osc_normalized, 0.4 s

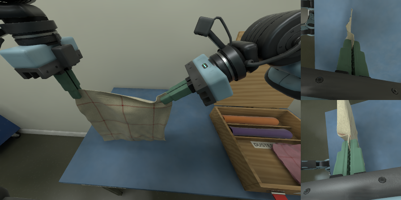R 405 -16 281, -1 77 -64, 100 0 -1, 2. L 402 222 283, -1 -6 -100, 100 0 -1, 2. Base. Head 5 42. Camera 207 7 449, 74 6 -67, 9 -100 0

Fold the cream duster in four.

[-0.058, -0.004, -0.018, 0.000, 0.000, 0.000, 1.00, -0.061, 0.004, -0.004, 0.000, 0.000, 0.000, 1.00, 0.000, 0.000, 0.000, 0.000, 0.000]
